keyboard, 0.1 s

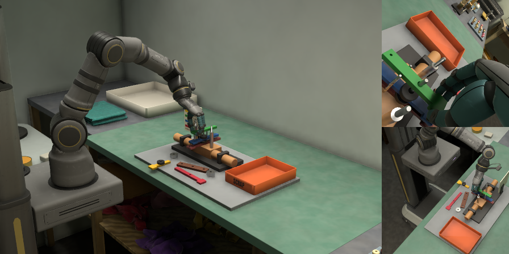R 10 591 1578, 0 100 0, 62 0 -78, 21, tips 13 22 104, 20 55 105, 6 55 106. Base. Camera 711, 0 34 94, 100 1 0

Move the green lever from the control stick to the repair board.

> r8 x15
